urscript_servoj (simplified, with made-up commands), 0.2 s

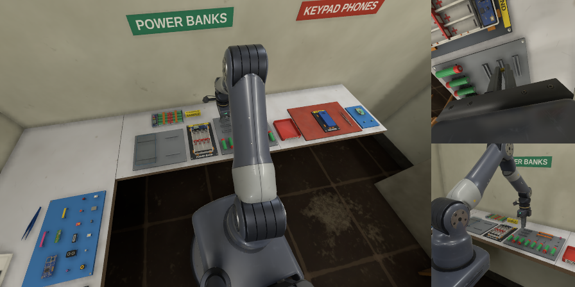R joints 10 57 71 -1 52 -94, 587 -95 836, 0 -1 -100, 99 -11 0, 10. Torso joints 512. Base. Camera 9 131 1525, 53 -17 -83, -31 -95 0
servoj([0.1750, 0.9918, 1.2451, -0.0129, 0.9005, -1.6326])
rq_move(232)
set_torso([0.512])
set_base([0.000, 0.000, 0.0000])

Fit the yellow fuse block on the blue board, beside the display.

servoj([0.0616, 1.0003, 1.2274, 0.0001, 0.9176, -1.5186])
rq_move(255)
set_base([0.000, 0.000, 0.0001])
